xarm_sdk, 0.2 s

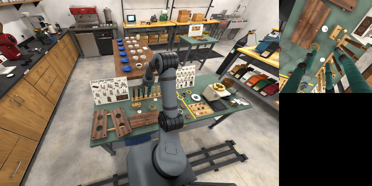R 598 -55 294, 11 2 -99, 25 97 5, 56. Base. Camera 18 150 945, 66 -16 -73, -23 -97 0
arm.set_servo_cartesian([598.4, -54.8, 294.4, 177.2, 5.8, 165.0])
arm.set_gripper_position(370)
base.move(0.0, 0.0, 0.0)

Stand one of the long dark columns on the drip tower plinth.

arm.set_servo_cartesian([646.3, -26.0, 296.0, 176.4, 7.8, 162.2])
